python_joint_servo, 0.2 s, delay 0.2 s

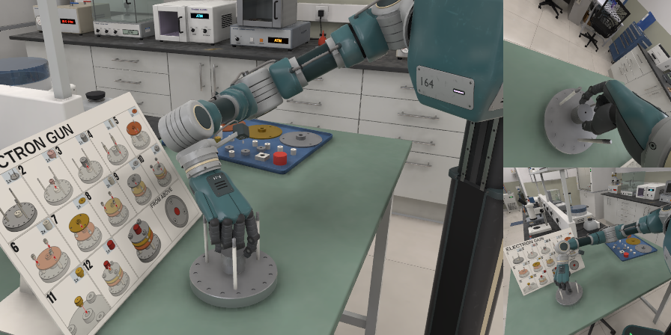R joints 57 27 -61 81 91 -76 -59, 532 6 64, 0 1 -100, -20 98 1, 16, tips 3 24 125, 29 65 125, 7 45 69, -10 42 62, -21 41 56. Torso joints 752. Base. Camera 805 635 523, -40 -82 -41, -90 44 -1
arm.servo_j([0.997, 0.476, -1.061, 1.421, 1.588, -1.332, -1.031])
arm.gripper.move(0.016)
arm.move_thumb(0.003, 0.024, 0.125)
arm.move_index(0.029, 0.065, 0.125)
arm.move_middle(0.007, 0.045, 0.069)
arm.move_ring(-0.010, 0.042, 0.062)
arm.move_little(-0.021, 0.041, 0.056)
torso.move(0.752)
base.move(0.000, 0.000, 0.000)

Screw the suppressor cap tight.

arm.servo_j([0.997, 0.477, -1.061, 1.422, 1.587, -1.331, -1.031])
arm.gripper.move(0.006)
arm.move_thumb(0.020, 0.042, 0.119)
arm.move_index(0.019, 0.052, 0.120)
arm.move_middle(0.007, 0.045, 0.068)
arm.move_little(-0.022, 0.041, 0.056)
